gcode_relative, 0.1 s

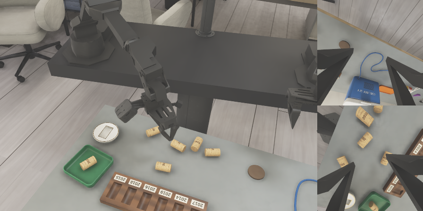R 468 -63 94, 5 19 -98, 81 56 16, 63. L 407 319 135, 22 -1 -97, -2 100 -1, 66. Camera 976 23 685, -71 -15 -69, -21 98 1

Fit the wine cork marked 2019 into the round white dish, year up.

T1 G91 G1 X-6.9 Y14.0 Z1.6 A1.0 B1.1 C-6.2 S62.8
